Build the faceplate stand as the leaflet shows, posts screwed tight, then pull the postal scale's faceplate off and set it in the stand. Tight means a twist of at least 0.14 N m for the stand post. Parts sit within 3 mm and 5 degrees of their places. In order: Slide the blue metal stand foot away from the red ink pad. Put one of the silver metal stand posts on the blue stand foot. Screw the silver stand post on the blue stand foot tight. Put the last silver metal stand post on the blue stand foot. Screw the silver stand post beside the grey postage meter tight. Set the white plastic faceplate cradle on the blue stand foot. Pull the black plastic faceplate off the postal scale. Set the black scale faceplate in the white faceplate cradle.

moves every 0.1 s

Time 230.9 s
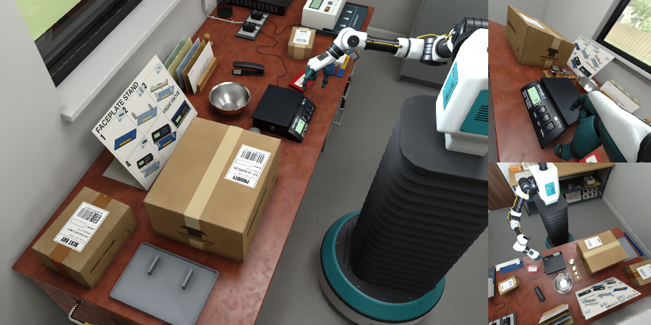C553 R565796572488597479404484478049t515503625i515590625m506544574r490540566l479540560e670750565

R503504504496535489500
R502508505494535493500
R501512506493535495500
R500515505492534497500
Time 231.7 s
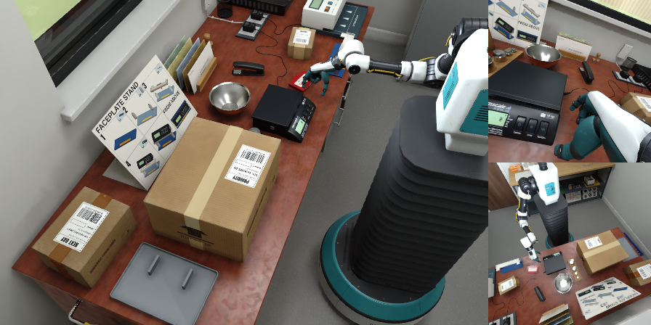C553 R566804576482594473418501557049t515503625i515591625m506544575r490540566l478539560e672762550

hold
hold
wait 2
R499499499
hold
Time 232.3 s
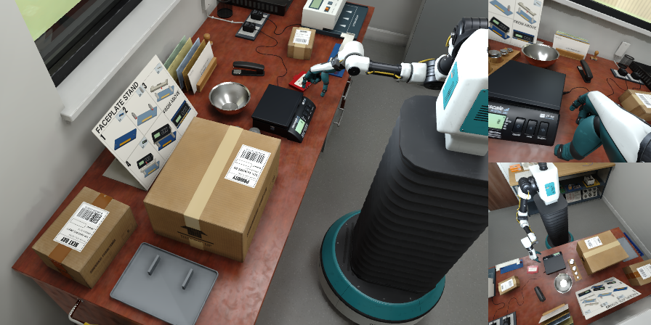C553 R566805576481594473419501558049t515503625i515591625m506544575r490540566l478539560e672762549

hold
hold
R499508498
R498517496
R497525494
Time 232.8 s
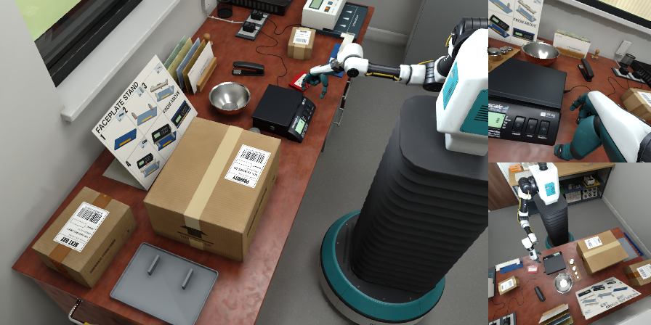C553 R565808575481594472419501558049t515503625i515591625m506544575r490540566l478539560e670764547

R495526494
R495525492
R496521491
R497514491
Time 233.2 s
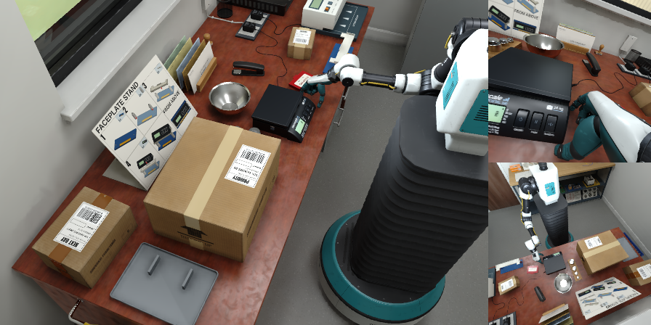C553 R564817573481594472419501558049t515503625i515591625m506544575r490540566l478539560e667767540

R497507492
R498501494500500500500
R499499497
hold
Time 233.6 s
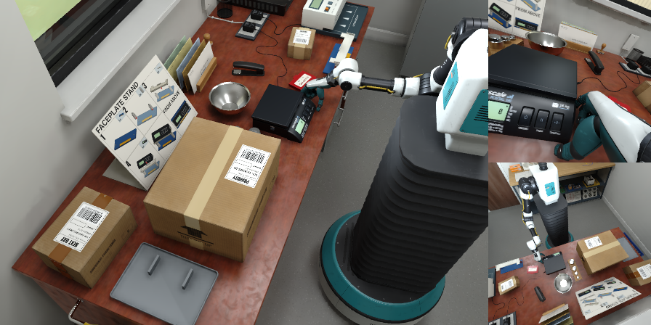C553 R563821571481594473419501558049t515503625i515591625m506544575r490540566l478539560e665768537

hold
Rt500504500i500494500
hold
Rt500504500
Rt500504500i501494501
Rt500504500i501494501
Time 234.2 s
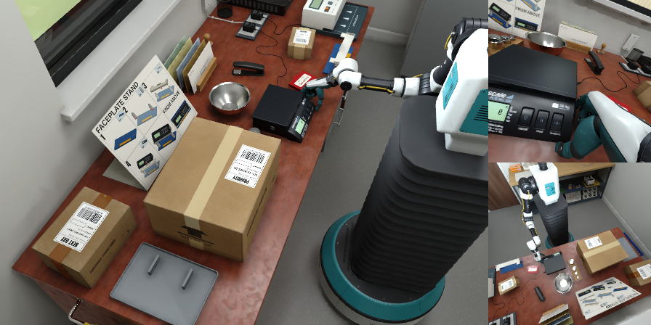C553 R563821571481594472419501558042t515509625i514588625m506544575r490540566l478539560e665768537

Ri501494500
Rt500503500i501496500
Rt500499500i501496500
R500499498i501495500
Rt500498500
hold
Ri501494500
Rt500499500
hold
Rt500502500i501496501m500500499r500500499
Rt500509500i502490500m500500498r500500498l500501498
Rt501516499i503483499m500500497r500500497l501500497
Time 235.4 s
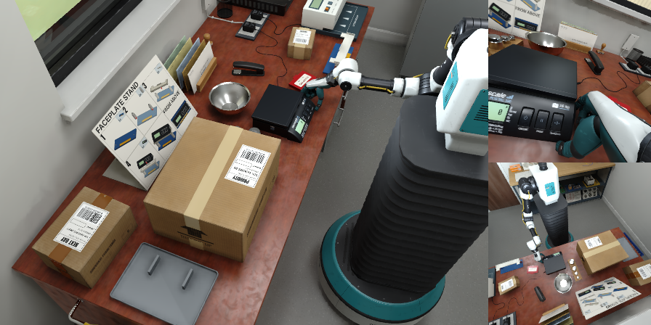C553 R563821571481594472419501558039t515510625i514584625m506544573r490540565l478539559e665768537

Rt501517498i503481498m500500497r500500497l501501497
Rt500512499i502486499m500500497r500500497l501501497
Rt500515498i502482498m500500497r500500497
R500498498501499501500t501516498i503481498m500500497r500500497l500500498
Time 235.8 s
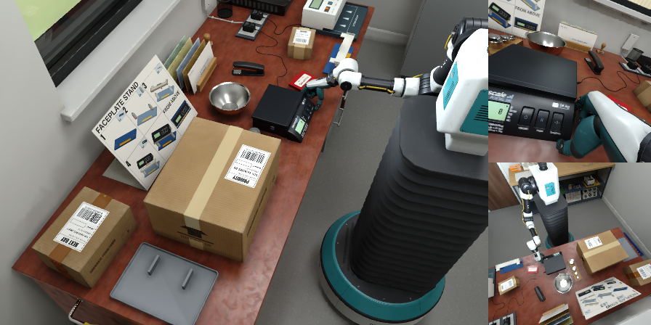C553 R563821571481594472419501558037t515512624i513583625m506544570r490540562l479540555e665768537

R501498498502499504500t501517498i503480498m500500497r500500497l500500498
R502496497502499508500t501519497i503478497m500500497l500500498
R503495497503499510500m500500497r500501497l500501498
R503494497503499511500
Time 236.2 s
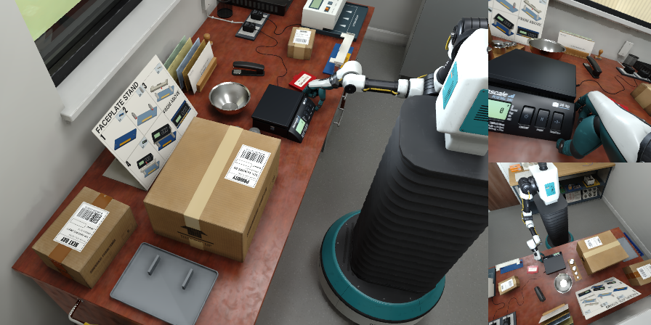C553 R563820571474593475419493558036t515513624i513582625m506544566r490540559l479540553e669768537

R503494497504499511500t501518498m500500497l500501498
R503494497504500511500r500501498
R503495497504500511500
R504495497504500511500
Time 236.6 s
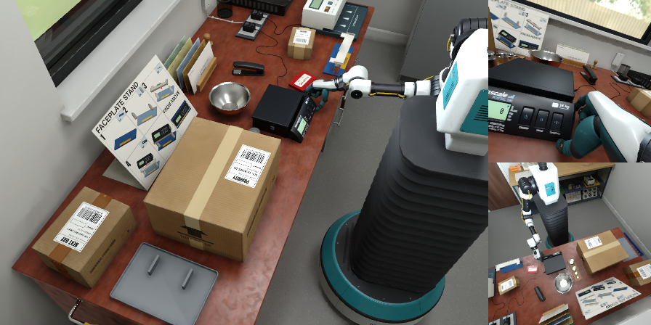C553 R564819570461590479420479557036t515512624i513582625m506544564r490542556l478541551e675768535

R506496496504501510500m500501499r499502499
R510496494503502507500
R515498493502504504500t500520497i503481497l500501500
R517499493500505501500
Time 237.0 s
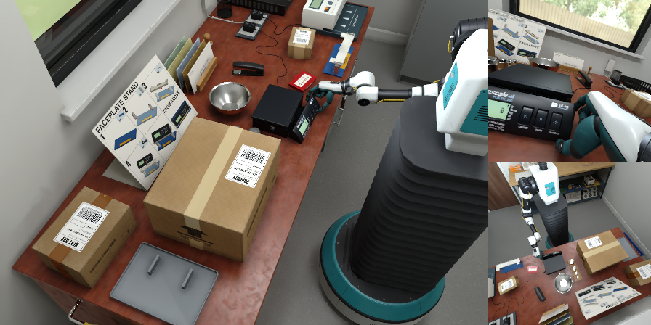C553 R569818568452586485426469559037t517511625i514581625m506545563r490543556l478542551e681768532

R515500494499505498500
R510500496498503496500
R504500498497502493500
R500501500497501492500
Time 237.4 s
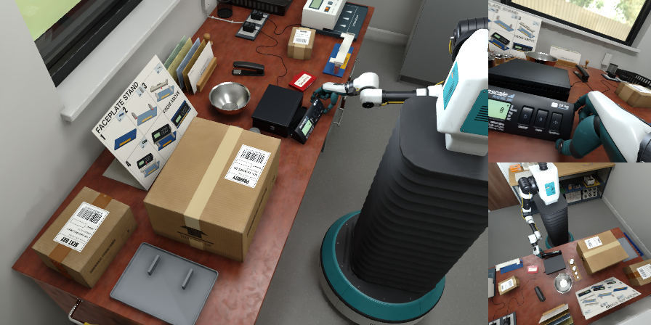C553 R573819567457589484427476564037t516511624i514581625m506545563r490543556l478542551e685767530

R498500500497501493500
R499500500498500495500
hold
hold
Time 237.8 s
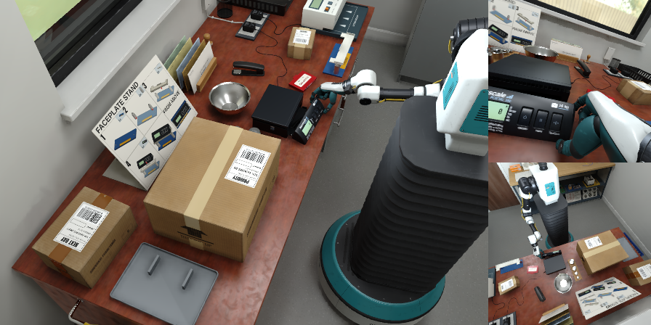C553 R572819567462591482426482564037t516511624i515581625m506545563r490543556l478542551e683768531

hold
Rt499519498i502483499m500500501
Rt499510500i502495501m500496510r500500501
Rt499498502i504509503m499506540r500499502l501499501
Rt500483501i504520500m499539559r500498506l500499501
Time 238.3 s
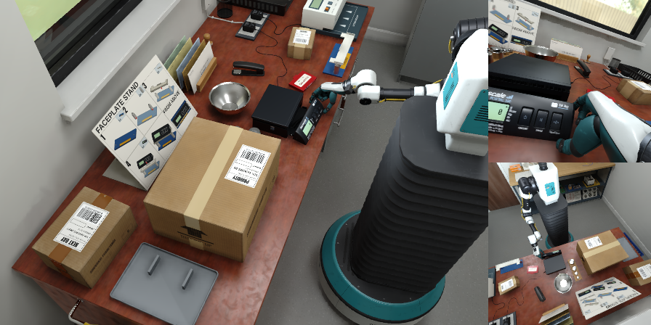C553 R573819567462591482426482564035t515512625i516584627m506541575r490543557l478542551e683768531

Rt500477498i506521498m500556551l501497505
Rt501481498i505514497m501552525r500499504l500498504
Rt500488497i504507498m501528504r500500502
Ri502503499m501515499r500500502l500500502
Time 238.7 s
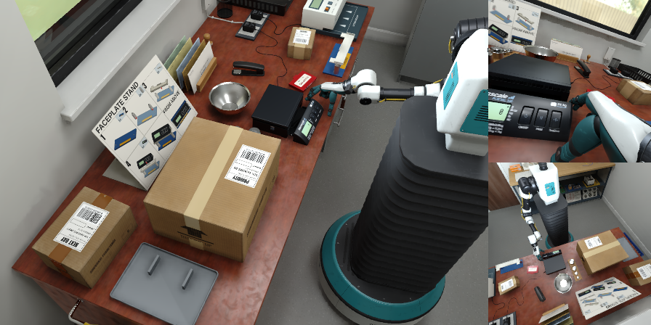C553 R573819567462591482426482564096t516490624i523604625m506598626r490541562l478539556e683768531

Rr500500502
Rr500500502l501500502
Rr500500502
R500498499t500506502i500496501m500496500r500499502l501500503
R500491499t500518502i500486501m500488500
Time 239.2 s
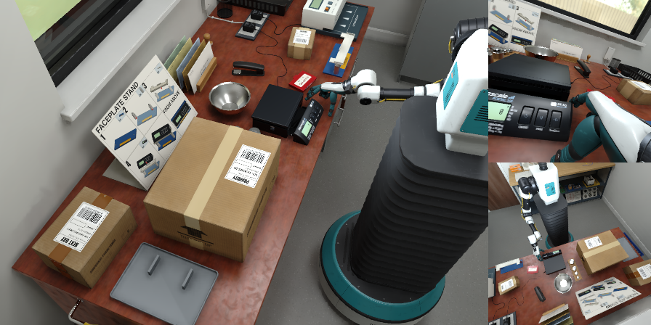C553 R573819567462591482426482564096t515488623i523605625m507605625r490541565l479539558e683768531

R500482499i500486501m500488500
R500471500500501499500t500512500i500489500m500488500
R503463502500501498500t500508499i500490500m500488500
R513463508499504494500t500511500i500489500m500488500
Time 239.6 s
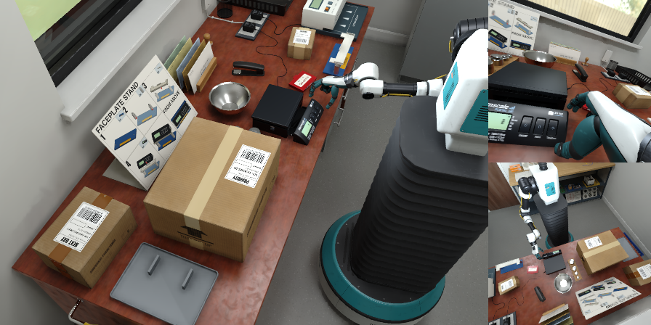C553 R573809568463591482426483565068t515506625i523589626m507590625r490540566l479539560e686765536

R526469514498507488500t500507500i500489500m500488500
R535476519498511484500t500505500i500496500m500495500
R538480521499513482500t500503500i500495500m500495500
R537483520501515482500m500497500
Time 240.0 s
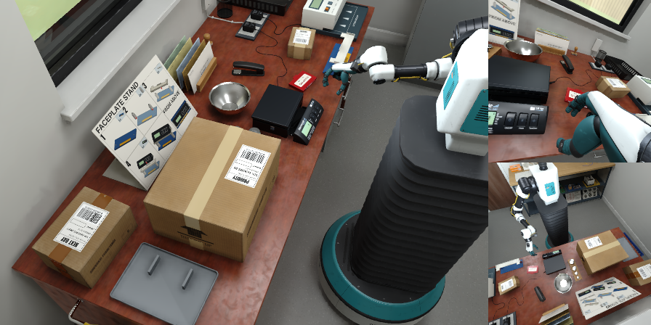C553 R587799575478596484434498575050t515514625i523579626m507580625r490540566l479539560e694752553

R535484518502515483500t500499500i500499500m500499500
R528487515503513487500t500506499i500497499m500497499r500500499l500500499
R520491511503509490500t500501500i500499500m500499500r501500500
R511495506502505494500t500508499i500495499m500496499r500500499
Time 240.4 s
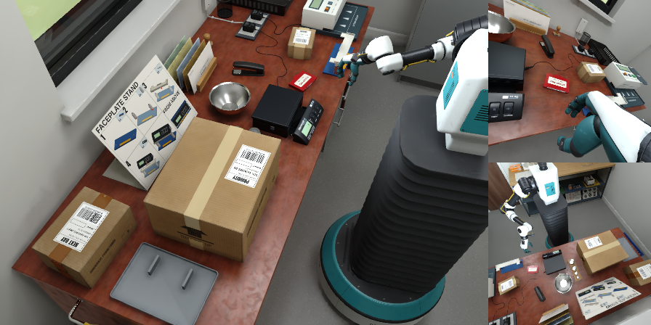C553 R598795581493599489447506585045t515517624i523576625m507577625r490540566l479539560e696738566

Rt500499500i500501500m500500501r500500501
R500499499500501499500l500500501
hold
Rm500501500
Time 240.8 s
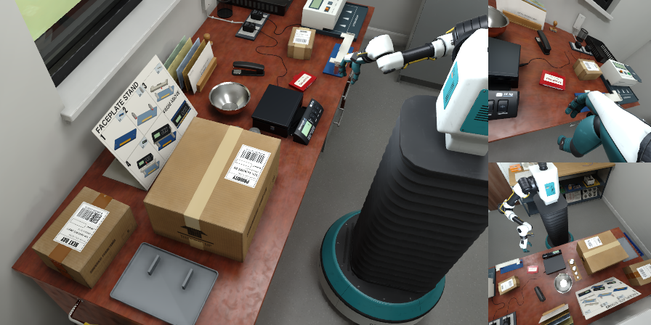C553 R600794582496599490450507587044t515518624i523576625m507576626r490540566l478539560e696737568

B500500502
B498499510
B496497523
B494495538
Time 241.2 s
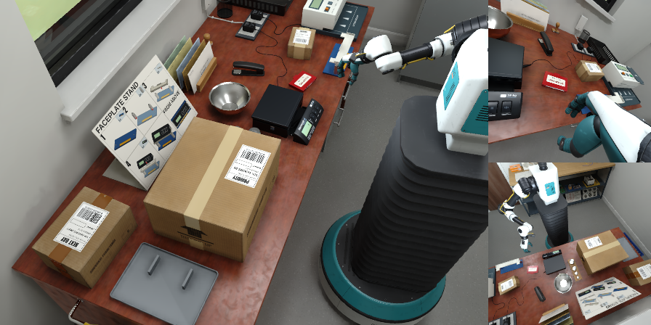C553 R598794581497599490448507585044t515517624i523576625m507577625r490540566l478539560e694737569

B492494551
R499499500 B490492561
B489491569
B488490575
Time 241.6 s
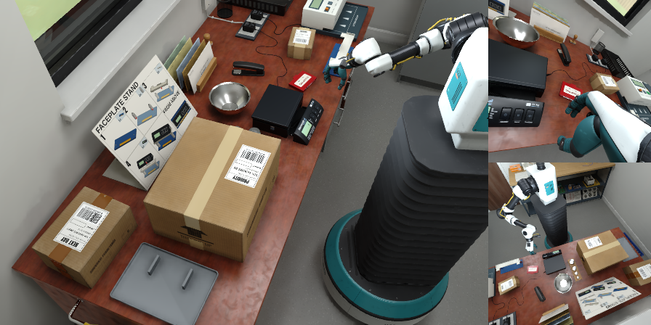C553 R583794572498599489434507575044t515517624i523576625m507577625r490540566l478539560e679737576

B487490579
B487490579
B488491576
B489491569
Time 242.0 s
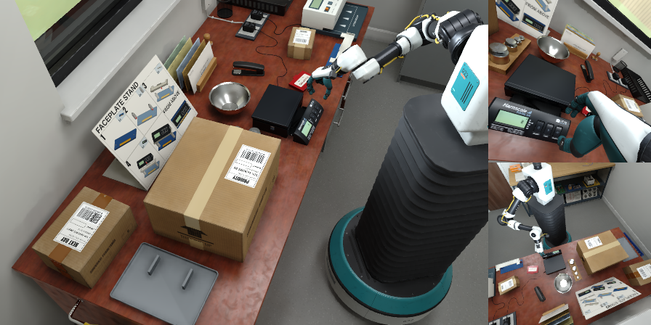C553 R566794556501599489419507558044t515517624i523576625m507577625r490540566l478539560e659737582

B490492561
B492494551
B494496538
B496497523
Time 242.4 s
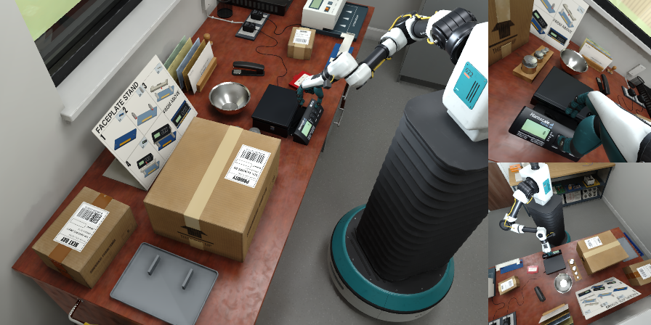C553 R558794545502599489412507547044t515517624i523576625m507577625r490540566l478539560e645737583

B498498510
hold
hold
R500501499
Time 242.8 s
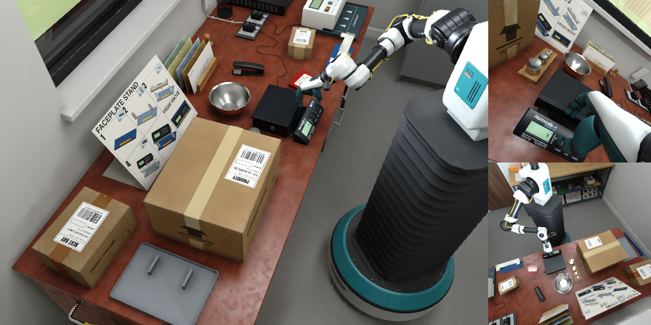C553 R556794542503599489410507544044t515517624i523576625m507577625r490540566l478539560e644737583

R501508500500498500500
R501518501500497500500
R502525503501496500500
R502528503501495500500
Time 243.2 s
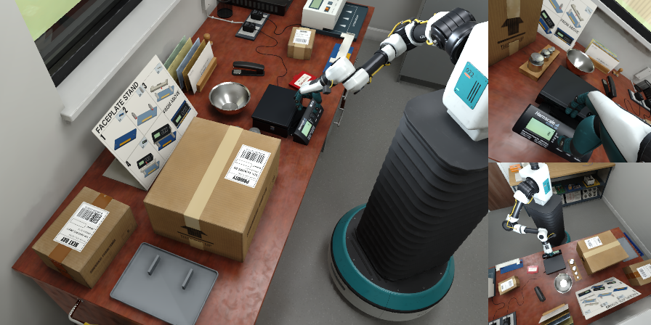C553 R557799543503599489409507542044t515517624i523576625m507577625r490540566l478539560e648743579

R503528502500496500500
R504525501500497500500
R507520498
R509515496
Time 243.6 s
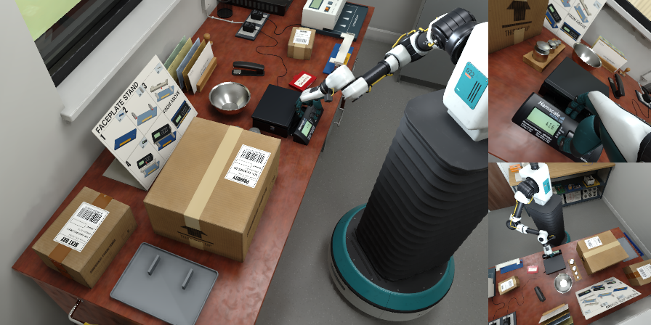C553 R559810544503600491407506536043t515517624i523576625m506574625r490540566l478539560e653750573

R513513495
R514508494m500501500
R516504493
R515503493i501499500
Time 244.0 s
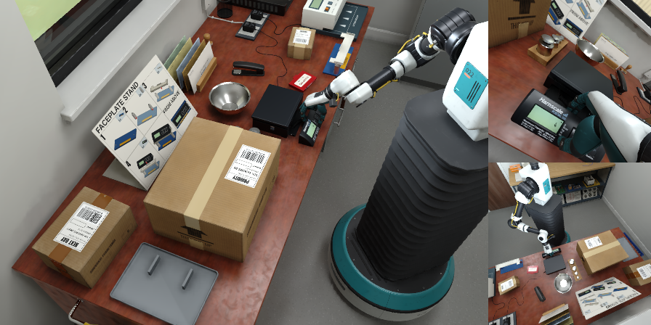C553 R564814542503599490407507537046t515517624i523577625m507578625r490540566l478539560e659752569

R510502495i501498500m499499500
hold
Rm499498500
hold
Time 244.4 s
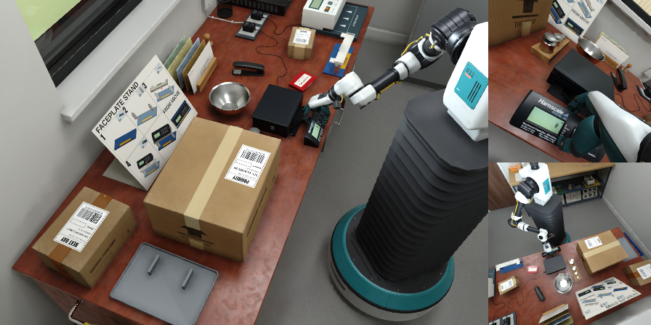C553 R567815541504599490407507537046t515517624i524577625m506578625r490540566l478539560e661753568

Rm500498500
Ri499499500
Rm501498499
R499499498
hold
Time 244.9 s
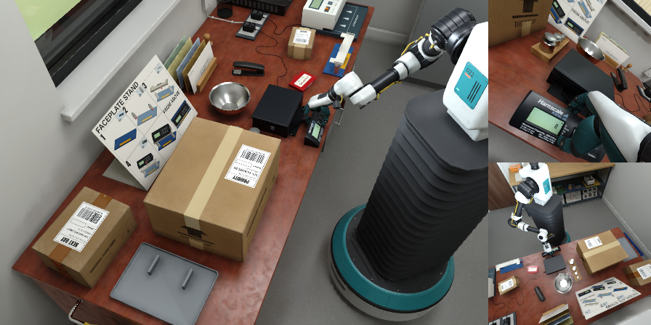C553 R566815541504599490407507537044t515517624i524576625m506577625r490540566l478539560e661753568

Rm500498500
Ri500501500
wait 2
R499498499500498498500
R498497500500496496500
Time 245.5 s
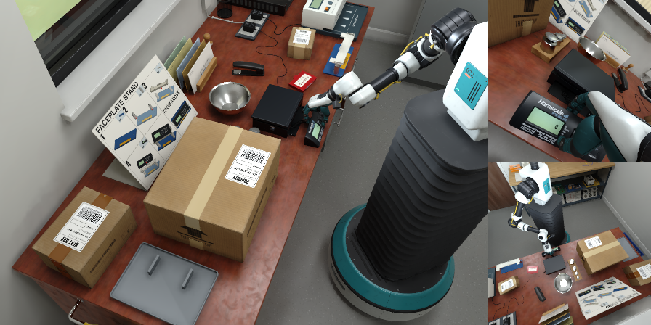C553 R566815541505599490407508536044t515517624i523576625m506576625r490540566l478539560e661753568

R497497500499495495500m500499500
R497497500499495494500
R497499500499496492500m500501500
R498500500499497489500
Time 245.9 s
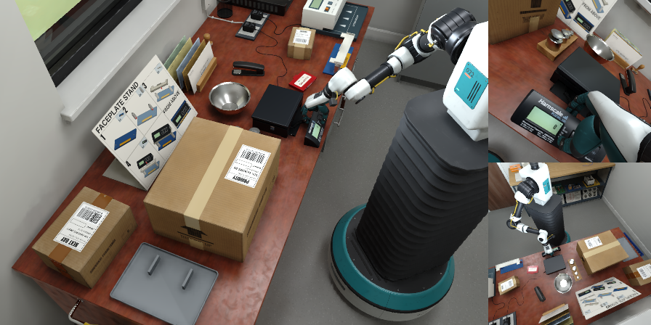C553 R566815542516598489406518529044t515517624i523577625m506576625r490540566l478539560e655750572

R498502500498498486500
R498502499497499485500
R498502499497500484500
R499502499497500483500
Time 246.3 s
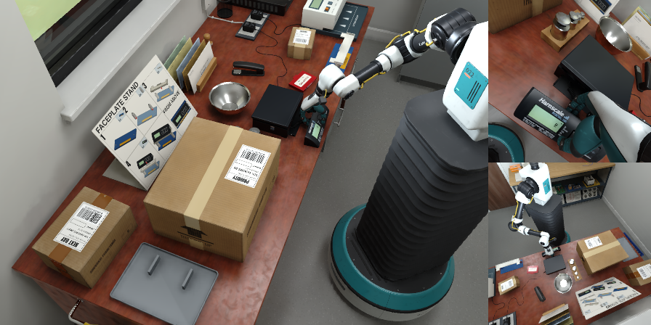C553 R566816542533593486411536527045t515517624i523577625m506576625r490540566l478539560e647750572

R500501499497499483500
R500500499497499484500
R499500499497500484500
R500500499497500485500
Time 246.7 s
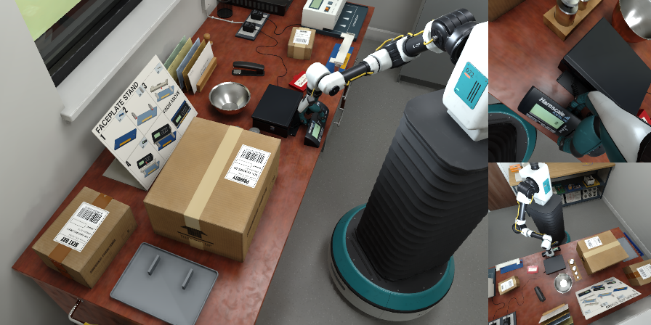C553 R566816541554582482421557524044t515517624i523577625m506575625r490540566l478539560e637753569

R500500499497500488500
R500500499498500491500m500502500
hold
Rm500502501
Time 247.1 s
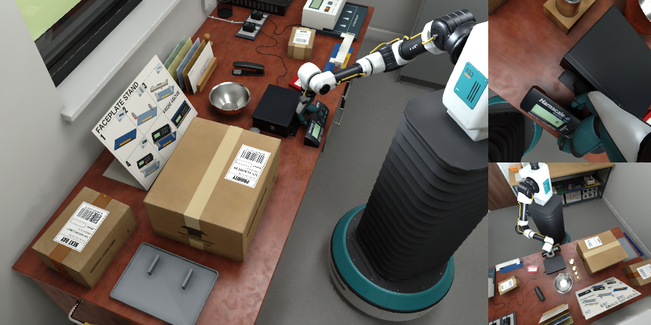C553 R567816541564574480429567523044t515517624i523577625m506576625r490540566l478539560e632755565

hold
Rm500502501
hold
Rt500505500i500495500m500495500
hold
Rm500495500
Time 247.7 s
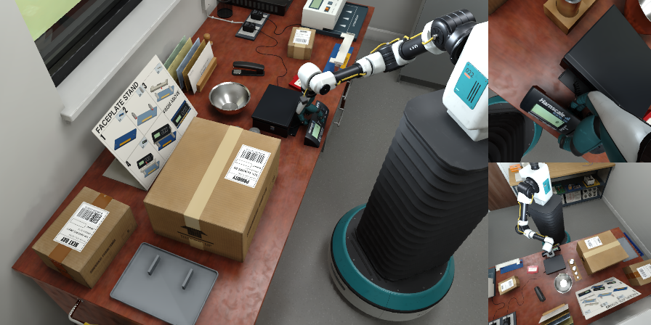C553 R567816541564574480429567522036t515521624i523572625m506572625r490540566l478539560e632755565

Rt500504500i500496500m500494500
Ri500496500m500495500
Rt500503500i500496500m500495500
Rt500504500i500496500m500494500
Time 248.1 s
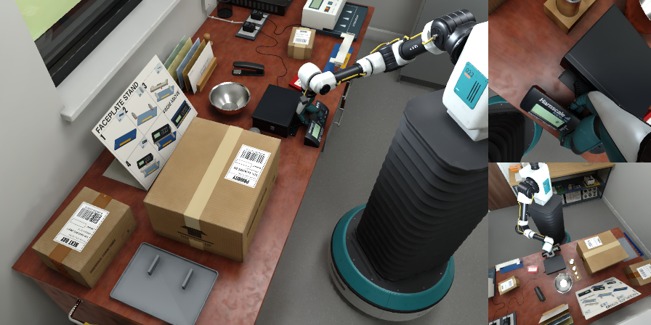C553 R567816541564574480429567522029t516524624i523568625m506566625r490540566l478539560e632755565

Ri500496500m500495500
Rt499504500i500496500m500494500
Rt499504500i500495500m500494500
Rt500504500i500501500m500494500
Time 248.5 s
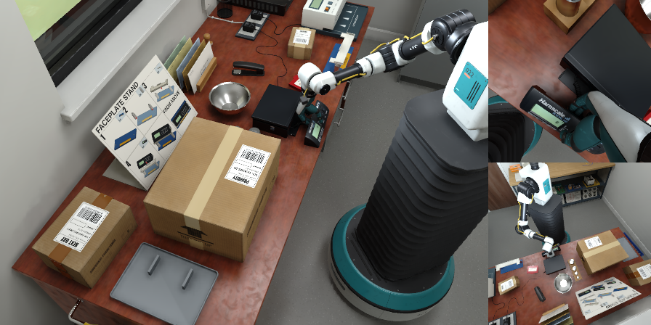C553 R567816541564574480429567523019t515528624i524564625m506560626r490540566l478539560e632755565

Rt500504500i500501500m500494500
Rt500504500m500494500
Rt500504500m500499499
Rt500502500i500499500m500497499
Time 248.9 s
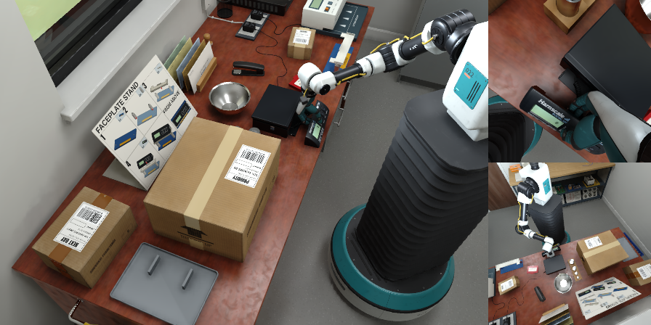C553 R567816541564574480429567522014t515531625i524565625m507555626r490540566l478539560e632755565

Rt501508498i500496499m499496497r500500498l501500498
Rt501512496i499493498m499492496r500500497l501500497
Rt501513495m499492496
Rt501514495i499495498m499491496r500500497l501500497
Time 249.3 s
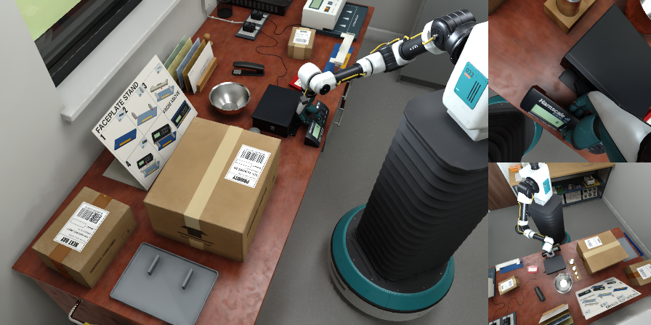C553 R567816541564574480430567522010t515533624i523561624m506555625r490540564l479539557e632755565

Ri500496500r500500497
Ri500497500l501500498
Rr500500497l500500498
R500493499
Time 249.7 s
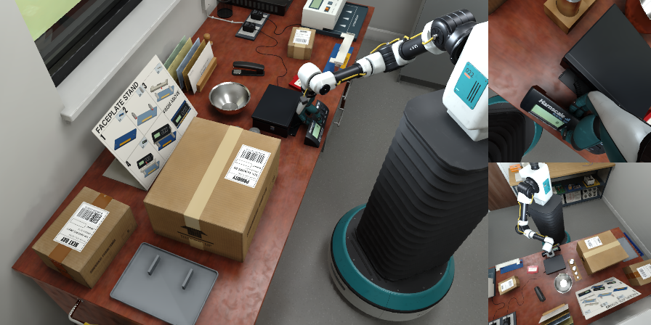C553 R567816541564574479430567522010t515533624i523561625m506554625r490540560l479539555e632755565

R500484499r500500497l500500498
R500471500500499500500
R500458502501498500500r500501498l500501498
R498451509503494499500
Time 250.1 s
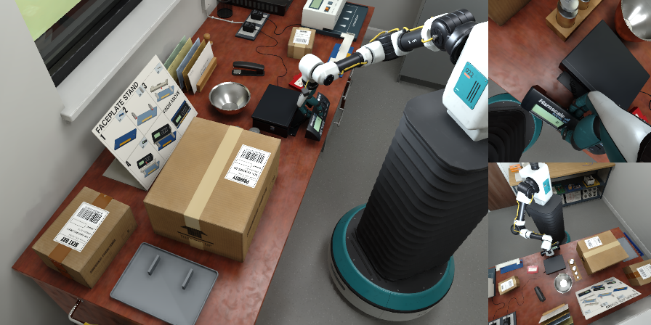C553 R567804542564574482429567522010t515533624i523561625m505554625r490540558l479540552e630748572

R495452520505488498500
R491457531506482497500r499501499l500501499
R489464540506479496500
R489473545505481495500
